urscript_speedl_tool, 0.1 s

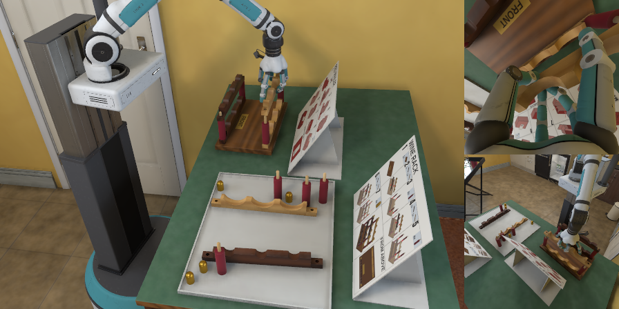R 110 852 1568, 1 100 -1, 96 -1 -27, 19, tips 0 -19 145, 90 -29 145, 9 14 144, -9 14 145, -89 -29 145. Base. Camera 1043, -4 60 80, 100 7 0

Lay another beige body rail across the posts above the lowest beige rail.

speedl(in_tool([-0.003, -0.001, 0.029, 0.00, 0.00, 0.00]), a=5)
rq_move(249)
set_thumb([0.000, 0.000, 0.000])
set_index([0.000, 0.000, 0.000])
set_middle([0.000, 0.000, 0.000])
set_ring([0.000, 0.000, 0.000])
set_little([0.000, 0.000, 0.000])
set_base([0.000, 0.000, 0.00])
